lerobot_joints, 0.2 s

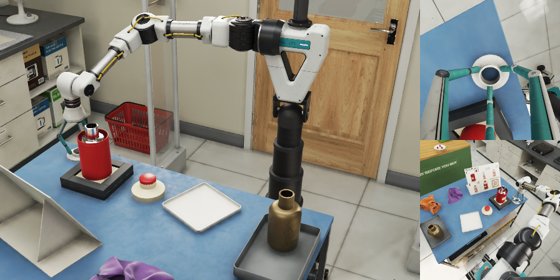R joints 91 89 -115 76 96 -66 -136, 350 -770 22, 0 0 -100, -53 85 0, 54, tips 0 -33 199, 29 17 200, -29 16 200. Torso joints 461. Base. Camera 1888 360 1140, -81 -30 -50, -35 94 0
{"j1.pos": 90.9, "j2.pos": 89.3, "j3.pos": -115.1, "j4.pos": 76.3, "j5.pos": 95.7, "j6.pos": -66.0, "j7.pos": -136.1, "grip.pos": 31, "thumb_x.pos": 0.0, "thumb_y.pos": -32.7, "thumb_z.pos": 199.4, "index_x.pos": 29.5, "index_y.pos": 16.5, "index_z.pos": 199.7, "middle_x.pos": -28.9, "middle_y.pos": 16.4, "middle_z.pos": 199.8, "t1.pos": 461.0, "forward.pos": 0.0, "left.pos": 0.0, "turn_left.pos": 0.0}

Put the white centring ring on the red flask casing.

{"j1.pos": 90.9, "j2.pos": 89.3, "j3.pos": -115.1, "j4.pos": 76.3, "j5.pos": 95.7, "j6.pos": -66.0, "j7.pos": -136.2, "grip.pos": 20, "thumb_x.pos": 0.0, "thumb_y.pos": -7.7, "thumb_z.pos": 191.4, "index_x.pos": -3.5, "index_y.pos": -2.5, "index_z.pos": 187.7, "middle_x.pos": 3.1, "middle_y.pos": -1.6, "middle_z.pos": 187.8, "t1.pos": 461.0, "forward.pos": 0.0, "left.pos": 0.1, "turn_left.pos": 0.0}
